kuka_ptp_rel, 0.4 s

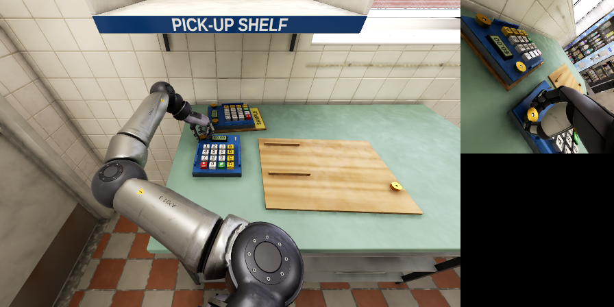R joints 95 -2 -95 76 51 -86 74, 378 -513 40, 0 0 -100, -86 -51 0, 23, tips 12 22 104, 20 57 105, 5 56 105, -9 36 47. Torso joints 585. Base. Head -67 45. Camera 83 -77 461, 28 -65 -70, -92 -39 0

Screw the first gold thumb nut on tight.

PTP_REL {A1 5.05, A2 -7.71, A3 4.56, A4 15.17, A5 6.00, A6 21.09, A7 -29.57}
GRIP(32.7)
SET_thumb({thumb_x -0.1, thumb_y -4.7, thumb_z 0.1})
SET_index({index_x 0.0, index_y 2.3, index_z 0.1})
SET_middle({middle_x 0.0, middle_y 3.4, middle_z 0.1})
SET_ring({ring_x 0.0, ring_y -1.2, ring_z 5.0})
SET_torso({t1 -2.9})
